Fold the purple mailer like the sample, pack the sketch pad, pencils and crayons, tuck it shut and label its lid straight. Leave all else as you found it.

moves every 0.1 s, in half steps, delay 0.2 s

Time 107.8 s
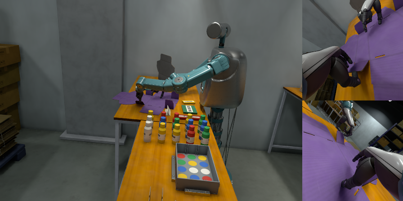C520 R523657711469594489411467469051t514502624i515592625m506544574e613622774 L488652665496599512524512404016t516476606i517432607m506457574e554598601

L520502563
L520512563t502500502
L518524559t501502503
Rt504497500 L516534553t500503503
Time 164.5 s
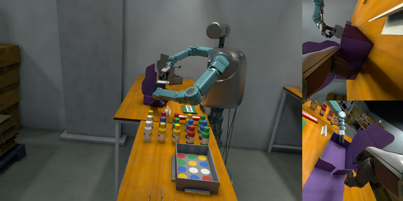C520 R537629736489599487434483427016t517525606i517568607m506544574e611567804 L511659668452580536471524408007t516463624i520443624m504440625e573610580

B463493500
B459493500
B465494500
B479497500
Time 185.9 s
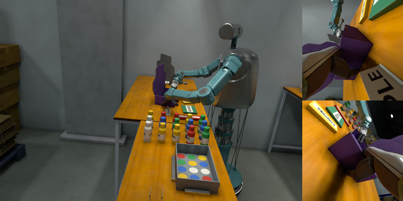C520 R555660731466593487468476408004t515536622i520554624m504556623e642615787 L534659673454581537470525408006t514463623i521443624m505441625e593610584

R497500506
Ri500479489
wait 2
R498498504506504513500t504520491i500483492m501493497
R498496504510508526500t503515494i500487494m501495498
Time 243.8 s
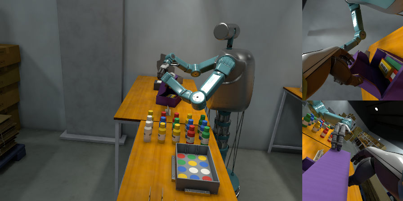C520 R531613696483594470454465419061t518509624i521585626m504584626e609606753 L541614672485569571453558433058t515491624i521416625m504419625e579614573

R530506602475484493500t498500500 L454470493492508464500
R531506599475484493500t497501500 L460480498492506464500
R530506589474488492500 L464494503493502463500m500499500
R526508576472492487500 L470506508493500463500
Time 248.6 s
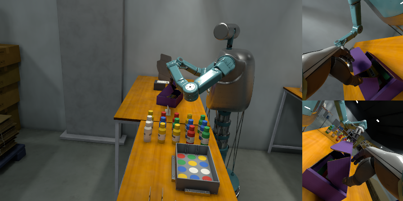C520 R557624727483592465466461414060t515510624i520585625m504584626e636616771 L552613674487591539458530414060t515491624i521416625m504416625e568601574

R502494493525502504500 L537536499493492531500
R502496496524502505500 L530546500489490526500
R503500497515500502500 L517542501488490516500
R503504497506500500500 L503532503488492508500
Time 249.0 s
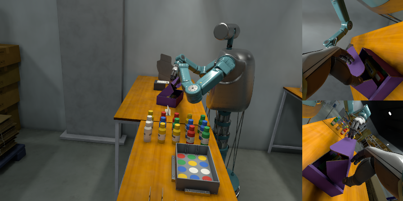C520 R558623726479596483467477409059t515510624i521583625m504584626e634613773 L559619674462586535456516412060t515491624i521416625m504416625e572603570

R507510496i501499500 L497536503
R512516495 L499544501m501500500
R516520494i501500501 L501548499
R514522495 L501544499
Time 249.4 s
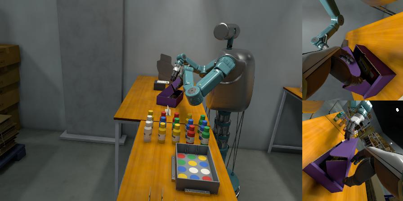C520 R559624726478597490466483407059t515510624i521583625m504584626e634613773 L561626674454585527460507409060t515491624i521416625m504416625e573607572

R509516498i500501500 L499528499
Ri500501500
Ri500501500 Lm499500501
Ri500501500
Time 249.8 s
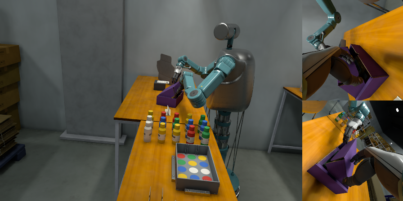C520 R561627725478597490466483407059t515510624i522583626m504584626e638615774 L562635674454585527459506409060t515490624i521416625m505416625e577610570

Ri500501500
hold
R500502497i500501500 L500502500
R507508493503500500500 L503512497
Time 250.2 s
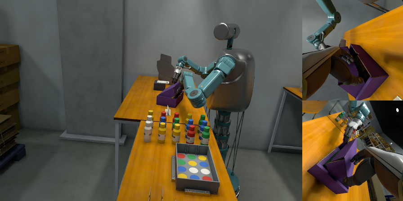C520 R561627725478597490466483407060t515510624i521584626m504584626e638615774 L562635674454585527459506409060t515490624i521416625m504415626e577610570

R515516489504500502500 L506524495
R515518489506500503500 L504524496
R512516492507500502500i501502500 L503518497m499501499
R509516495 L501514499
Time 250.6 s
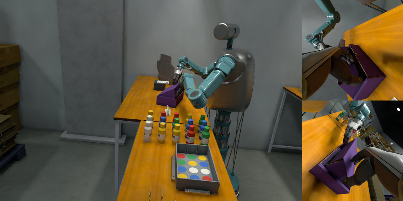C520 R563629724477597492466484407059t515510624i520584626m504584626e639615774 L562638673454585526459506409060t515490624i521416625m504415626e578610569

R507516496503500500500 L501510499
R507516496504500502500 L503506497
R507516496506500500500 L506504497
R506514497i502502499 L513492491
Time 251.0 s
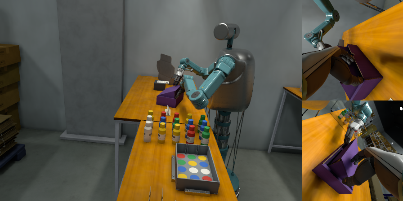C520 R565632723475597495466486407060t515510624i520584625m504584626e641617774 L563641673454585526459506409059t515490624i521416625m504416625e579611569

R504512496503500500500 L514476482499500499500
R507518496507500502500 L499470472496500487500m500499500
R509526495508500503500 L479472462494502476500
R507530496508502503500i501500501 L467472457494502470500
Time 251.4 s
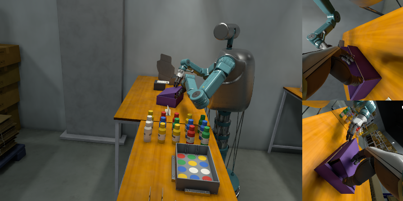C520 R566634722475597497465489407060t515510624i521585625m504584626e643617773 L565638670455585526459506409059t515490624i521416625m503416625e580610567

R507530496508502500500 L463472456493502469500
R503524497507500502500 L465472456493502469500
R501520499504500502500 L468474459494502470500
R501516499503500500500i501499500 L480484475498502480500
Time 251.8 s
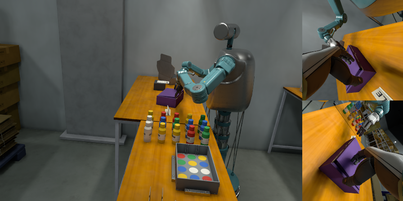C520 R567640722473596504464493407060t515510624i521586625m504584626e646619773 L559632660475594522460511409060t515490624i521416625m504415625e577599561

R500512500 L493494493499500493500
L501500499
hold
Ri500499501
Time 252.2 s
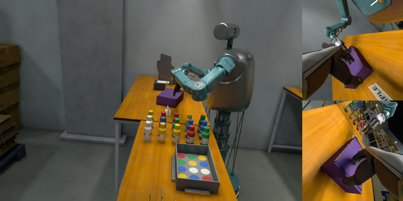C520 R567642721472596505464494407060t515510624i522585625m504584626e647620772 L556629656486597521461514409060t515490624i521416625m504415625e576595559

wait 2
R505478506
R512450511i500499500
R523436520
R533446524i500500499
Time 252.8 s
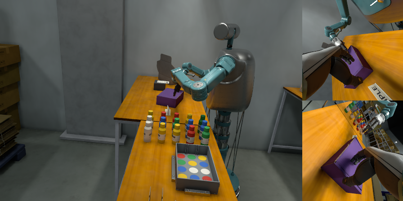C520 R568641722473596505465494407060t515510624i521584626m504584626e647619773 L556630656486597520461513409060t515490624i521416625m504415625e576595559

R525468518
hold
hold
hold
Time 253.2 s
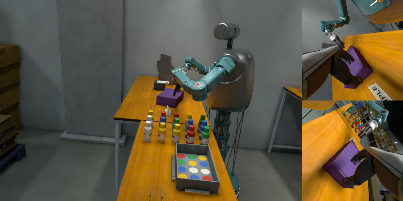C520 R573630726472596505464495407059t515510624i521584625m504584626e648615778 L556629656486597520461513409060t515490624i521416625m504415625e576595559

hold
Lt500503501i500497501m500499501
Lt500509501i500490501m500493501
Lt500516500i500485500m500486501
Lt500517498i500486499m501482500
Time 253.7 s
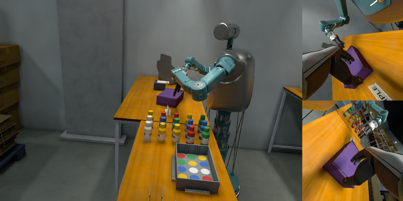C520 R573630726473596505465495407060t515510624i521584625m504584626e648615778 L556630656486597520461513409063t515492625i521414626m504414625e576595559

Lt500512498i500490499m501486499
Li500494498m500492499
Li500497499
hold
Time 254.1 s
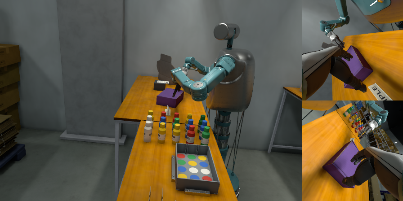C520 R573630726473596505465495407060t515510624i521584625m504584626e648615778 L556630656486597520461513409096t515511623i521396625m504396626e576595559

Lt500498501i500501500m500503500
Lt500493501i500507500m500509500
Lt500489501i500510500m500512500
Lt500487501i500508499m500512500
Li500509499m500512500
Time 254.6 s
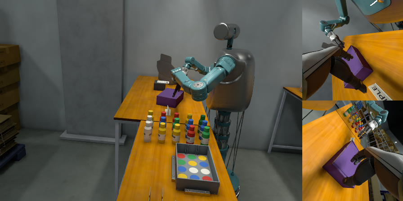C520 R573630726473596505465495407060t515510624i521584625m504584626e648615778 L556630656486597520461513409096t515510624i521401626m504398625e576595559

Li500511500m500512500
Lt500497498i500512500m500512500
Lt500493499i500512500m500512500
Lt500490500i500512500m500512500
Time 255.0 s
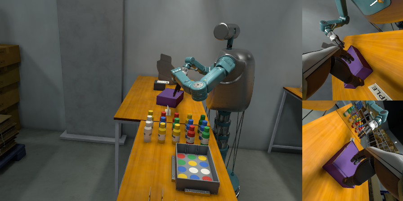C520 R573630726473596505465495407060t515510624i521584625m504584626e648615778 L556630656486597520461513409068t515496625i521414625m504414625e576595559

Lt500489500i500512500m500512500
Lt500489500i500511500m500511500
Lt500489500i500505500m500505500
Lt500489500i500503500m500503500
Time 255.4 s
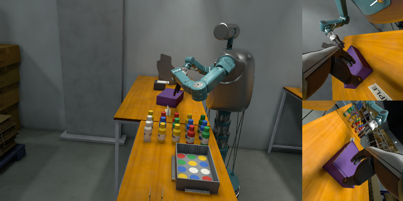C520 R573630726473596505465495407060t515510624i521584625m504584626e648615778 L556630656486597520461513409043t515487625i521429625m504429625e576595559

Lt500498499i500503499m500502499
Lt501489497i500510497m500506498
Lt500496500i500500501m500501500
Lt501493499i500501500m500501500
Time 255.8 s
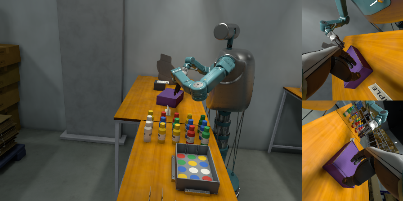C520 R573630726473596505465495407060t515510624i521584625m504584626e648615778 L556630656486597520461513409025t515475624i521436625m504435625e576595559

Lt501486497i500507498m500503499
Lt500502500i500498500m500498500
Lt499505502i500495501m500497501
hold
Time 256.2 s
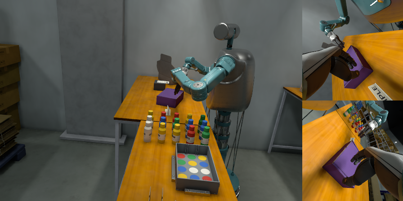C520 R573630726473596505465495407060t515510624i521584625m504584626e648615778 L556630656486597520461513409011t516466623i521441624m504438624e576595559

hold
B500497499
B501491496
B502481492
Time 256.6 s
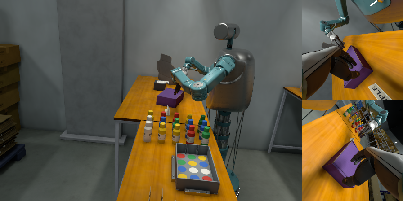C520 R573630726473596505465495407060t515510624i521584625m504584626e648615778 L556630656486597520461513409020t515471625i521436625m504436625e576595559

B503471488
R500500506 B504461484
B504453481
B505447478
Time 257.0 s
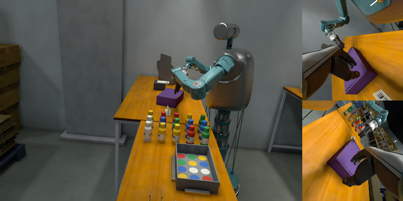C520 R577630735473596506462495407060t515510624i521584625m504584626e653615786 L558630665486597521459514410020t515471625i521436625m504436625e575595568

B505442476
R501500501 B506437474
B506435473
B506434472
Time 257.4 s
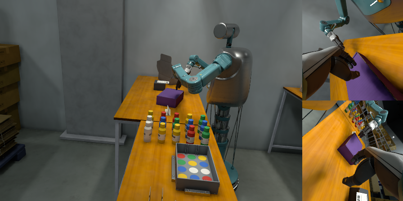C520 R588630763473596508456495410060t515510624i521584625m504584626e667614808 L565630694488597522453514413020t515471625i521436625m504436625e575595596

B505434472
B505436474
B505440475
B505445477
